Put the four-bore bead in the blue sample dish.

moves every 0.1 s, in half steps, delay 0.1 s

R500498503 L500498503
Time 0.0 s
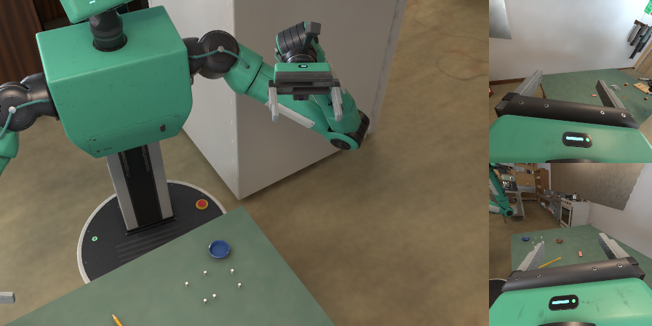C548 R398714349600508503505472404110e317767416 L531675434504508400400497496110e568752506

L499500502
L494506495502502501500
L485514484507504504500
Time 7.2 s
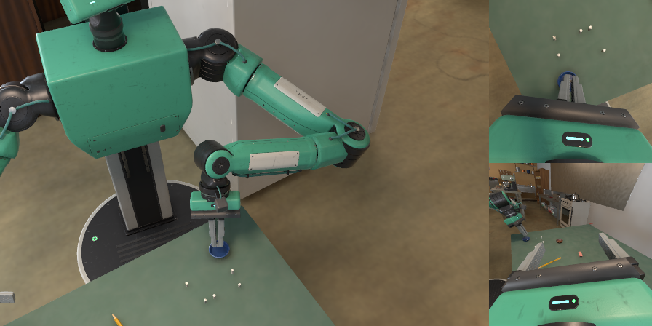C548 R398714349600508503505472404110e317767416 L484766422502591459400500497005e563742483

hold
hold
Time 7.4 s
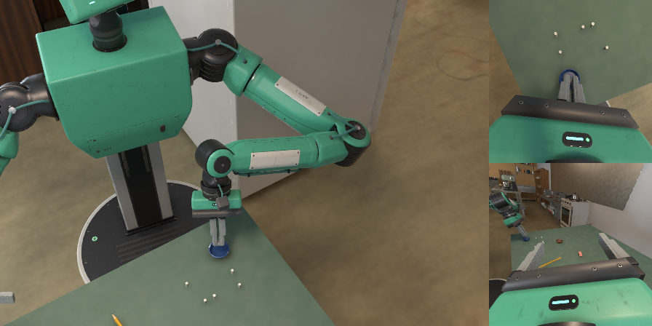C548 R398714349600508503505472404110e317767416 L485766423501591459400500496005e564743485

hold
L500506500
L500514500502498501500
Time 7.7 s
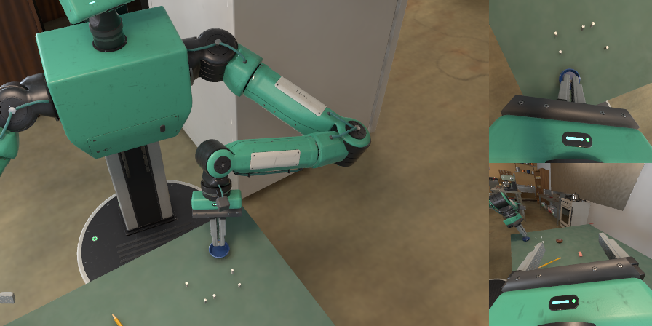C548 R398714349600508503505472404110e317767416 L485767423502591459400500496005e564743485

L500522503
L500526503500500500500
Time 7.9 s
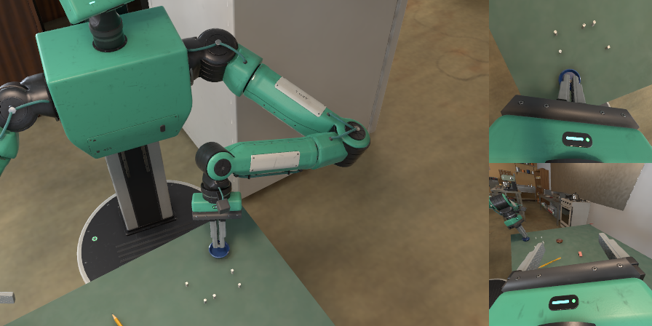C548 R398714349600508503505472404110e317767416 L485769423501591460400499495005e564744485

L500522503
L500512503
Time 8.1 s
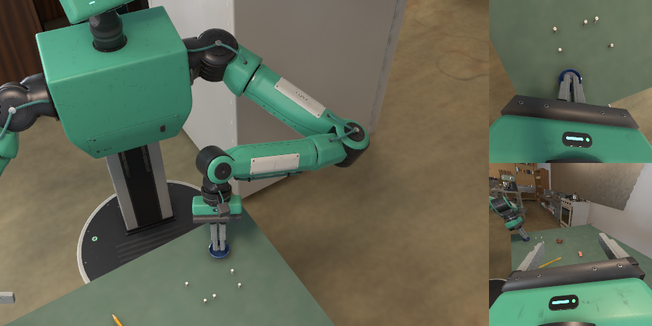C548 R398714349600508503505472404110e317767416 L485772423501591460400500496005e564746486

L502504501
hold
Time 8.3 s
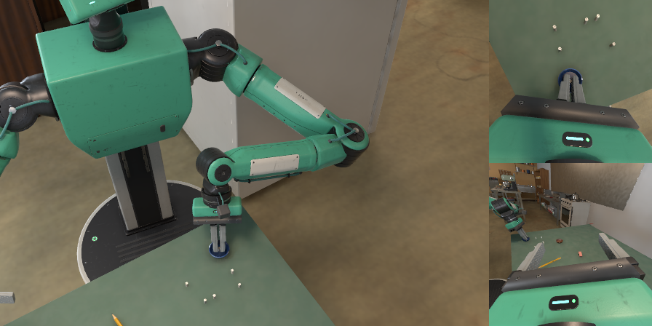C548 R398714349600508503505472404110e317767416 L485773423501591459400500496005e564746487

L500500503
hold
hold
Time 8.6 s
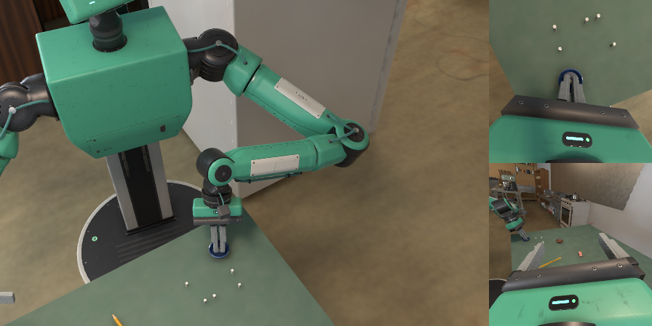C548 R398714349600508503505472404110e317767416 L485773423501591459400500496005e564746487

hold
L500498503500500500510
L500498503500500500505
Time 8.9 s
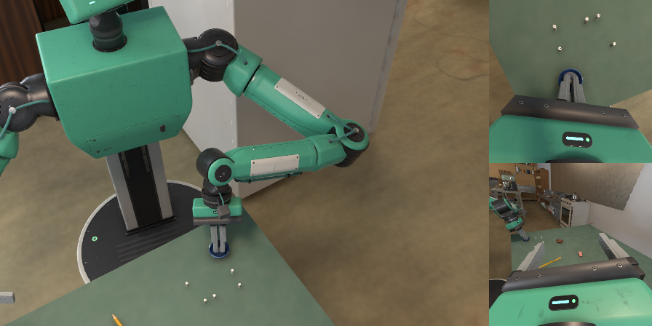C548 R398714349600508503505472404110e317767416 L485773423501591459400500496005e564746487

hold
hold
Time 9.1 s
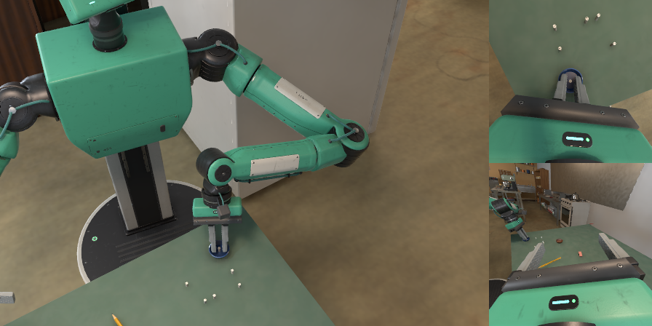C548 R398714349600508503505472404110e317767416 L485773423502591460400500496015e564746487

hold
hold
L500494500
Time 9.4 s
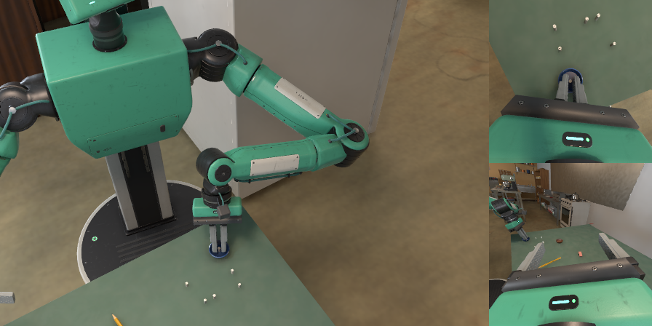C548 R398714349600508503505472404110e317767416 L485773423502591460400500496010e564746487

L502486501
L500472503
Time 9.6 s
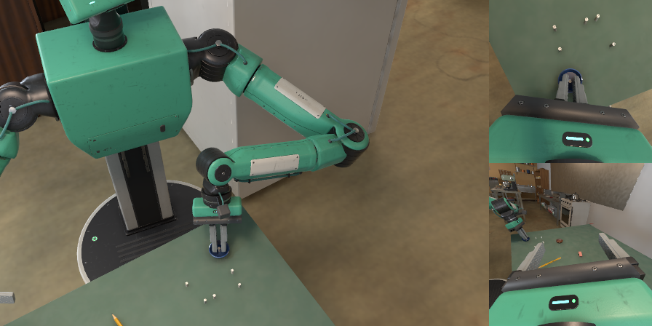C548 R398714349600508503505472404110e317767416 L485772423501591460400500496010e564746487

L500456506
L499440510500500500532
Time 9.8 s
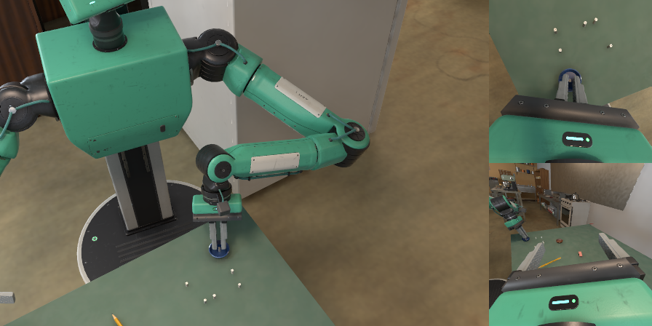C548 R398714349600508503505472404110e317767416 L485769423501591459400500496010e564745486

L500426516e507450480
L500426521500500500540e510436482
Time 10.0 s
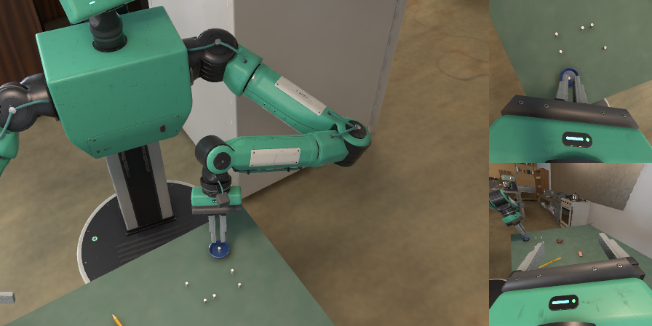C548 R398714349600508503505472404110e317767416 L485762424501591460400500496020e564742484

L499436526500500500533e513430490
L499452523500500500520e511440496
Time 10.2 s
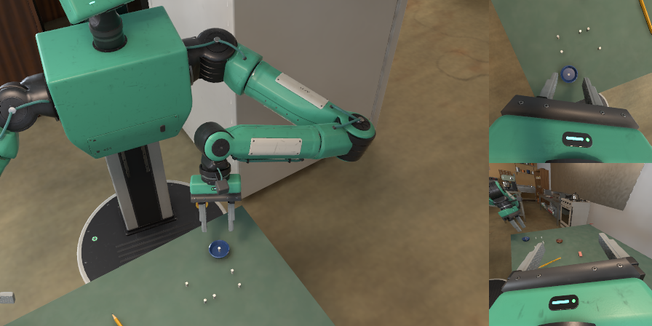C548 R398714349600508503505472404110e317767416 L485754426501591459400500496060e565735482

L500468516e508464499
L501484508
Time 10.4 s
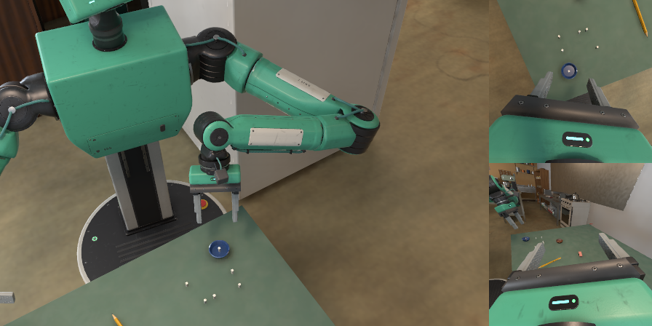C548 R398714349600508503505472404110e317766416 L485749428502591459400500496070e567728481

L502494504
hold
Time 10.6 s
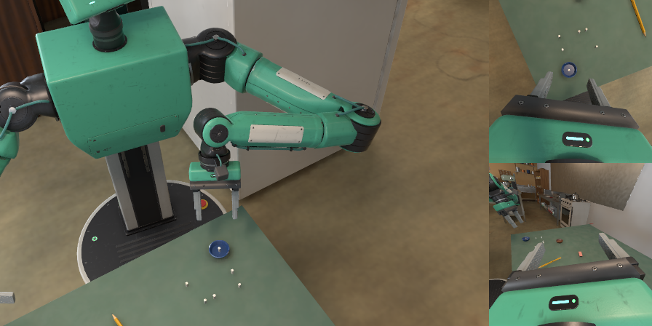C548 R398714349600508503505472404110e317767416 L485748429501591459400500496070e567726481

hold
hold
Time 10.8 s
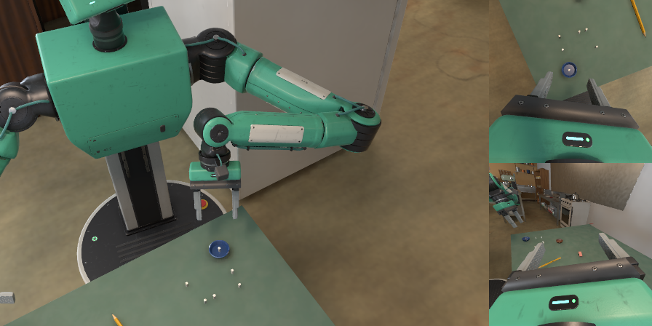C548 R398714349600508503505472404110e317767416 L485748429501591459400500496070e567726481

hold
hold
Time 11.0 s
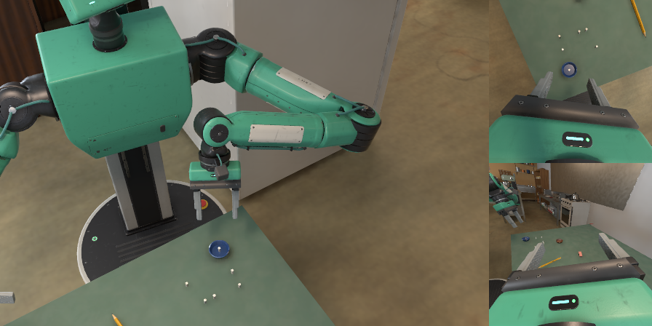C548 R398714349600508503505472404110e317767416 L485748429501591459400500496070e567726481

hold
hold
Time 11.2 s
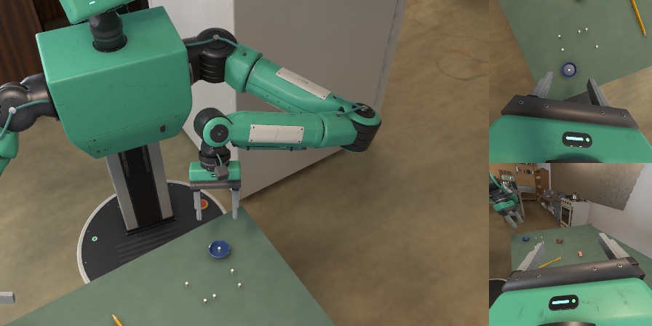C548 R398714349600508503505472404110e317767416 L485748429501591459400500496070e567726481

hold
hold
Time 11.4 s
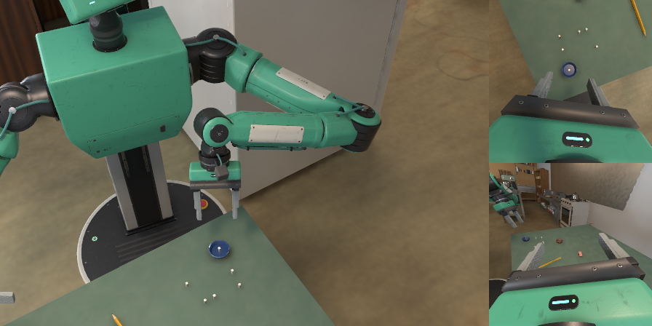C548 R398714349600508503505472404110e317767416 L485748429501591459400500496070e567726481

done
